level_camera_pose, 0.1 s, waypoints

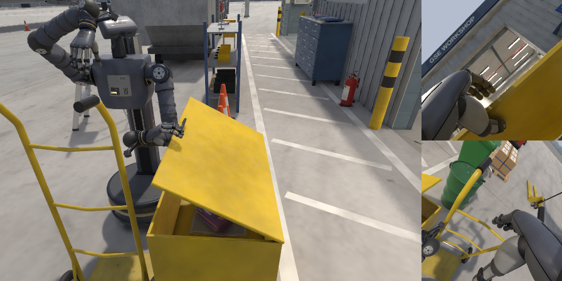R -458 229 1010, 0 100 0, -8 0 -100, 96, tips 15 -12 123, 21 106 124, 4 106 125, -13 107 122, -28 104 102. L -147 517 936, 92 37 -12, -33 92 22, 53, tips 16 -11 125, 21 -79 126, 4 -80 125, -12 -80 122, -28 -82 109. Camera 1397, -1 48 87, 100 2 0
R386557502500600500492500400096t500500500i500500500m500500500r500500500l500500500 L463629484592537488467592522053t500500500i500500500m500500500r500500500l500500500

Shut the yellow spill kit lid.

R385557503500600500492500400096 L456642484592537488466591522037t499490500m500500499l500500501
